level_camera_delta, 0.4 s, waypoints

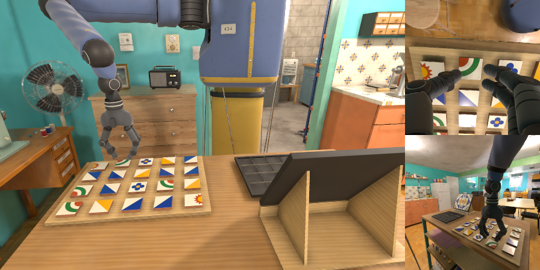R -312 381 741, 0 100 -1, 100 0 8, 38, tips 0 -31 177, 15 29 178, -15 29 178. Camera 1296, -1 39 92, 100 2 0

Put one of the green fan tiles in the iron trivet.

R500523501500500500501t500500500i500499500m500499500
